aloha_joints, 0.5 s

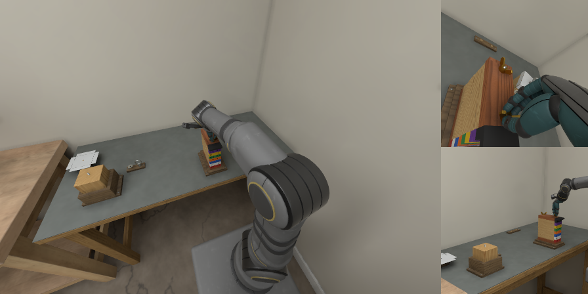R joints 116 0 123 104 -30 51 56, 494 -3 207, 0 1 -100, 83 -56 -1, 6, tips 12 31 103, 20 48 105, 6 51 105. Torso joints 475. Base. Camera 15 131 631, 68 -24 -69, -34 -94 0
[2.023, 0.002, 2.152, 1.816, -0.532, 0.891, 0.974, 0.07, 0.012, 0.031, 0.103, 0.020, 0.048, 0.105, 0.006, 0.051, 0.105, 0.475, 0.000, 0.000, 0.000]

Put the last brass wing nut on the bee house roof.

[2.269, -0.618, 2.128, 1.267, -0.124, 1.586, 1.676, 0.07, 0.012, 0.032, 0.103, 0.020, 0.049, 0.105, 0.005, 0.052, 0.105, 0.474, 0.000, 0.000, 0.000]
